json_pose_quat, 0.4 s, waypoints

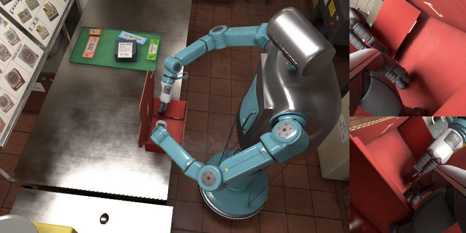R 510 -88 901, 25 1 -97, 1 100 1, 50, tips 16 17 124, 21 82 125, 4 82 125. L 512 63 868, 25 -3 -97, 2 100 -3, 44, tips 13 -21 124, 20 -81 125, 4 -79 125. Base. Camera 407 751 2115, 2 -54 -84, -99 -11 4
{"right": {"position": [0.510, -0.088, 0.901], "rotation": [0.126, 0.008, 0.992, 0.005], "gripper": 0.050, "thumb": [0.016, 0.017, 0.124], "index": [0.021, 0.082, 0.125], "middle": [0.004, 0.082, 0.125]}, "left": {"position": [0.512, 0.063, 0.868], "rotation": [0.126, 0.007, 0.992, -0.014], "gripper": 0.044, "thumb": [0.013, -0.021, 0.124], "index": [0.020, -0.081, 0.125], "middle": [0.004, -0.079, 0.125]}, "base": [0.000, 0.000, 0.000]}

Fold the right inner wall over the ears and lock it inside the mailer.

{"right": {"position": [0.512, -0.089, 0.896], "rotation": [0.123, 0.008, 0.992, 0.000], "gripper": 0.029, "thumb": [0.015, 0.023, 0.124], "index": [0.021, 0.077, 0.125], "middle": [0.004, 0.076, 0.125]}, "left": {"position": [0.512, 0.069, 0.854], "rotation": [0.122, 0.007, 0.992, -0.004], "gripper": 0.049, "thumb": [0.015, -0.015, 0.125], "index": [0.021, -0.080, 0.126]}}
